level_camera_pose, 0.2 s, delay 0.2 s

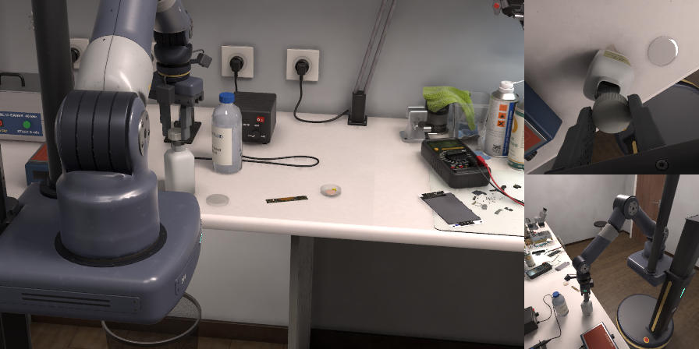R -173 714 1678, 0 100 1, 90 1 -44, 34. Camera 862, 0 44 90, 100 -1 0
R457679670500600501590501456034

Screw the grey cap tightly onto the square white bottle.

R458683672500600501590501456000
